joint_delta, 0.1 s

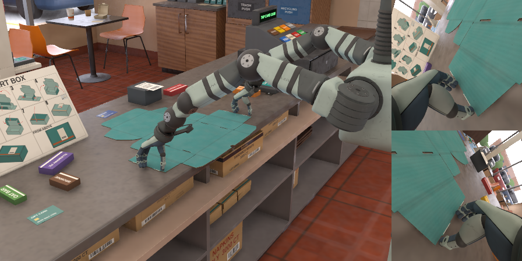R joints 106 24 33 64 31 -5 -40, 659 -296 955, -9 -11 -99, 100 -2 -9, 59, tips 13 4 105, 15 77 105, 3 75 105, -10 75 102. L joints 107 -7 -30 66 -19 -9 13, 662 296 955, -8 16 -98, -100 -3 8, 58, tips 13 -4 104, 14 -76 105, 3 -75 105, -10 -75 102. Torso joints 817. Base. Camera -232 1320 1654, 53 -75 -39, -82 -57 -2

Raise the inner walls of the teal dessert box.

R499504506494489471492499t500500500i507497501m500500500r500500500 L503529517491459500494499t500500500i508502500m500500500r500500500 B500500500
